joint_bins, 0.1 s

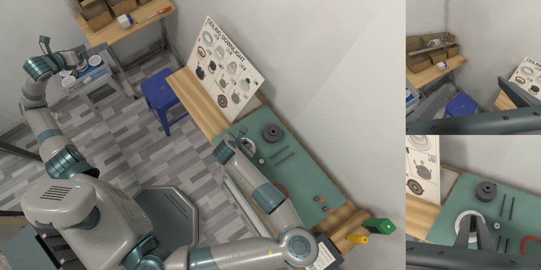R joints 102 39 -96 124 -114 84 87, 626 -152 130, 53 0 -85, 0 -100 0, 15. L joints -1 70 54 137 66 -99 -119, 458 576 312, 83 24 -51, 45 -82 35, 128. Torso joints 644. Base. Camera 312 -281 1141, 20 27 -94, 69 -72 -6

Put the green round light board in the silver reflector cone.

128 128 128 128 128 128 128 23 128 128 128 128 128 128 128 255 128 128 128 128
